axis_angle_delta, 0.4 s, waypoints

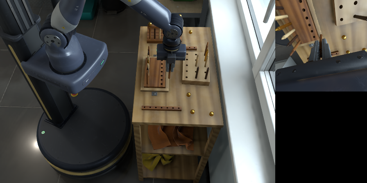R 480 149 116, 1 0 -100, 91 41 0, 8. Base. Camera 749 -577 992, -31 51 -80, 88 47 -4

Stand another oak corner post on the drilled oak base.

position: -2.4 -2.3 -1.0; rotation: -0.67 0.74 0.01 0.3; gripper: 0.0
base: 0.0 0.0 0.0
